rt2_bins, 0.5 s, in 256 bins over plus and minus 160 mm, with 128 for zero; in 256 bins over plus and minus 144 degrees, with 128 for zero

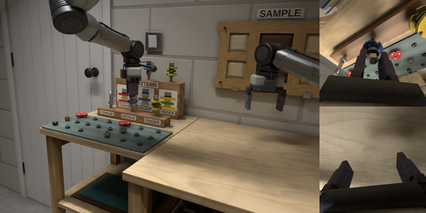R 251 -99 129, 0 0 -100, 0 -100 0, 94. L 434 385 125, 0 0 -100, -91 -41 0, 28. Base. Camera -631 189 325, 97 7 -24, 8 -100 3

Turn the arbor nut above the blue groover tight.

0 128 128 128 128 128 128 0 128 128 128 128 128 181 178 128 128 128
